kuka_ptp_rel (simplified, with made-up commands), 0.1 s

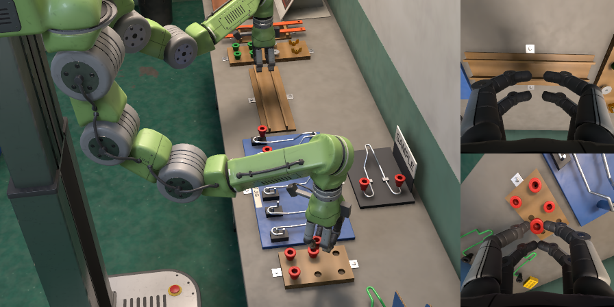R joints 13 4 37 68 125 141 58, 523 -302 113, 0 0 -100, 58 81 0, 19, tips 18 -17 146, 18 17 146, -18 7 142, -18 -7 142. L joints 29 14 26 69 126 140 6, 498 428 109, 0 0 -100, 1 100 0, 16, tips 19 16 130, 18 -16 131, -18 -16 131, -18 16 131. Torso joints 780. Base. Camera 261 -1222 1179, 5 76 -65, 99 -11 -4

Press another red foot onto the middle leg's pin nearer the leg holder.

R: PTP_REL {A1 -2.66, A2 -1.70, A3 1.18, A4 1.37, A5 -1.50, A6 1.90, A7 1.15}
R: GRIP(3.8)
